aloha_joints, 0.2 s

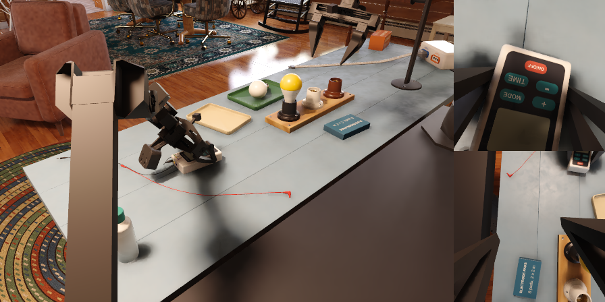R joints 30 -7 107 28 70 95, 327 -213 237, -4 49 -87, 96 26 10, 66. L joints 36 49 67 39 53 99, 476 41 14, -8 -56 -82, -99 11 2, 65. Camera -113 455 492, 65 -53 -55, -65 -76 -3
[0.630, 0.851, 1.174, 0.677, 0.927, 1.730, 0.98, 0.518, -0.127, 1.866, 0.497, 1.215, 1.663, 1.00]

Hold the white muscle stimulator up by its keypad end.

[0.630, 0.853, 1.173, 0.686, 0.917, 1.718, 0.89, 0.518, -0.127, 1.866, 0.497, 1.215, 1.663, 1.00]
